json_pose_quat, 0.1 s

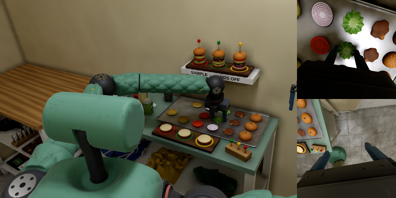R 547 -595 237, 0 0 -100, -26 -97 0, 110. L 801 -283 20, 19 -8 -98, -39 -92 0, 50. Camera -365 -278 817, 83 24 -49, 21 -97 -12
{"right": {"position": [0.547, -0.595, 0.237], "rotation": [0.001, -0.992, 0.129, 0.000], "gripper": 0.110}, "left": {"position": [0.801, -0.283, 0.020], "rotation": [0.022, 0.975, -0.197, 0.102], "gripper": 0.050}}

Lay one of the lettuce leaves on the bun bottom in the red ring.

{"right": {"position": [0.548, -0.595, 0.236]}, "left": {"position": [0.795, -0.268, 0.036], "rotation": [0.021, 0.975, -0.197, 0.101], "gripper": 0.046}}
